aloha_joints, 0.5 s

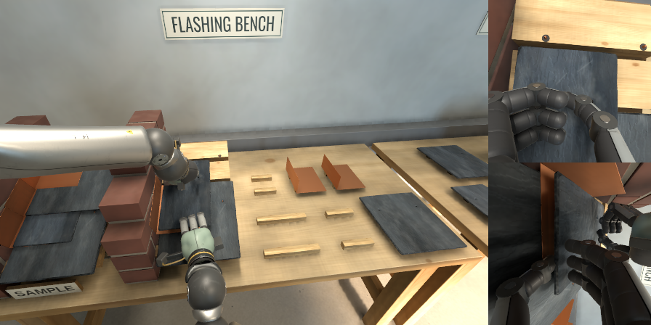R joints 15 4 -61 106 59 -38 -14, 594 47 144, 96 13 -25, 24 10 97, 11, tips 0 -24 147, 23 4 144, 0 4 144, -23 4 144. L joints 108 15 -123 85 -44 -21 -114, 758 61 189, 71 -6 -70, -7 -100 2, 0, tips 0 -2 144, 23 -11 108, 0 -11 108, -23 -11 108. Torso joints 703. Base. Head -10 35. Camera 139 -15 667, 80 -14 -58, -18 -98 0
[1.888, 0.259, -2.143, 1.475, -0.776, -0.375, -1.996, 0.00, 0.000, -0.002, 0.144, 0.023, -0.011, 0.108, 0.000, -0.011, 0.108, -0.023, -0.011, 0.108, 0.257, 0.061, -1.058, 1.857, 1.028, -0.664, -0.236, 0.08, 0.000, -0.024, 0.147, 0.023, 0.004, 0.144, 0.000, 0.004, 0.144, -0.023, 0.004, 0.144, 0.703, 0.000, 0.000, 0.000, -0.179, 0.619]

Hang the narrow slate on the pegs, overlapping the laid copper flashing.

[1.871, 0.253, -2.152, 1.452, -0.762, -0.368, -2.009, 0.00, 0.000, 0.004, 0.147, 0.023, -0.011, 0.109, 0.000, -0.011, 0.109, -0.023, -0.011, 0.109, 0.201, 0.079, -1.088, 1.917, 1.079, -0.640, -0.284, 0.11, 0.000, -0.021, 0.144, 0.023, 0.012, 0.145, 0.000, 0.012, 0.146, -0.023, 0.013, 0.146, 0.703, 0.000, 0.000, 0.000, -0.178, 0.620]
